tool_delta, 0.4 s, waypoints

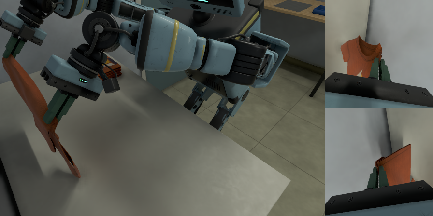R -485 306 583, -55 68 -48, 51 73 45, 5. L -234 303 301, -55 68 -49, -51 -74 -44, 4. Base. Camera 1443, 0 67 74, 100 0 0

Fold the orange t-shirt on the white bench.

R516484499505500500501 L485517498494500500501 B500500500
